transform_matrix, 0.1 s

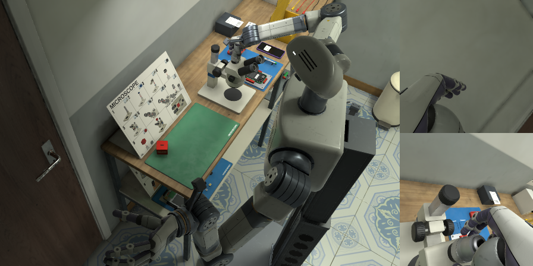R 359 -578 1067, -1 0 -100, 54 -84 -1, 45, tips 15 17 124, 23 77 126, 6 77 125, -10 39 65, -21 38 58. L 416 523 1480, 95 27 17, 31 -88 -35, 96, tips 15 12 123, 21 -106 124, 4 -106 125, -13 -107 122, -28 -104 102. Base. Camera 187 784 2241, 14 -59 -79, -96 -27 4
right matrix: 0.844 0.536 -0.013 0.359 0.536 -0.844 -0.001 -0.578 -0.011 -0.006 -1.000 1.067; gripper: 0.045; thumb: 0.015 0.017 0.124; index: 0.023 0.077 0.126; middle: 0.006 0.077 0.125; ring: -0.010 0.039 0.065; little: -0.021 0.038 0.058
left matrix: -0.061 0.315 0.947 0.416 -0.382 -0.884 0.269 0.523 0.922 -0.346 0.174 1.480; gripper: 0.096; thumb: 0.015 0.012 0.123; index: 0.021 -0.106 0.124; middle: 0.004 -0.106 0.125; ring: -0.013 -0.107 0.122; little: -0.028 -0.104 0.102
base: 0.000 0.000 0.000

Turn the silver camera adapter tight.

right matrix: 0.539 0.842 -0.006 0.359 0.842 -0.539 0.001 -0.579 -0.003 -0.006 -1.000 1.068; gripper: 0.046; middle: 0.006 0.078 0.125; ring: -0.010 0.040 0.065; little: -0.021 0.039 0.059
left matrix: -0.061 0.315 0.947 0.416 -0.382 -0.884 0.270 0.523 0.922 -0.346 0.174 1.480
